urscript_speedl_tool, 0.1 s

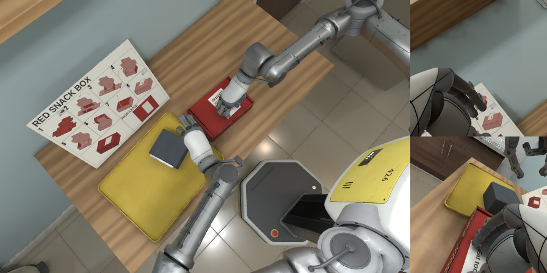R 108 850 333, 6 100 -8, -77 -1 -64, 37, tips 14 24 134, 25 78 136, 6 77 134, -11 78 131. L -55 737 230, -37 70 60, 38 71 -59, 32, tips 15 -26 134, 26 -75 136, 7 -75 135, -11 -44 71. Base. Camera 939, 0 97 25, 100 0 0

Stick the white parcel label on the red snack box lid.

speedl(in_tool([0.000, 0.000, 0.000, 0.00, 0.00, 0.00]), a=5) # right
rq_move(162) # right
set_thumb([0.000, 0.000, 0.000]) # right
set_index([0.000, 0.000, 0.000]) # right
set_middle([0.000, 0.000, 0.000]) # right
set_ring([0.000, 0.000, 0.000]) # right
speedl(in_tool([0.000, 0.000, 0.000, 0.00, 0.00, 0.00]), a=5) # left
rq_move(176) # left
set_thumb([0.000, 0.000, 0.000]) # left
set_index([0.000, 0.000, 0.000]) # left
set_middle([0.000, 0.000, 0.000]) # left
set_ring([0.000, 0.000, 0.000]) # left
set_base([0.000, 0.000, 0.00])
